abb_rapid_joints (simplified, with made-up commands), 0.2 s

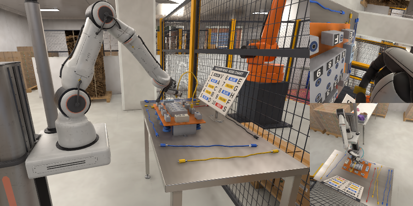R joints -19 19 120 -45 -43 -23, 669 325 1073, 85 18 -49, -19 98 2, 0, tips 24 51 154, 26 79 156, 9 64 89, -15 61 79, -32 59 72. Torso joints 588. Base. Camera 170 -780 1368, 28 92 -28, 96 -29 -1
MoveAbsJ [-19.4,18.6,120.0,-45.1,-43.2,-22.9], v10, fine, tool0;
g_MoveTo 0.0;
Set_thumb [24.0,50.9,154.0];
Set_index [26.3,78.9,156.4];
Set_middle [9.4,64.0,88.7];
Set_ring [-14.8,61.0,79.4];
Set_little [-31.6,59.5,72.3];
Set_torso [588.4];
Set_base [0.0,0.0,0.0];

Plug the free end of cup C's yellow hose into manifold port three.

MoveAbsJ [-19.1,23.2,120.8,-33.3,-51.2,-33.4], v300, fine, tool0;
Set_thumb [28.7,73.7,142.7];
Set_index [30.3,57.7,144.1];
Set_middle [9.4,64.1,88.6];
Set_ring [-14.2,61.5,79.7];
Set_little [-30.9,59.5,72.4];
Set_base [0.0,-0.2,0.0];
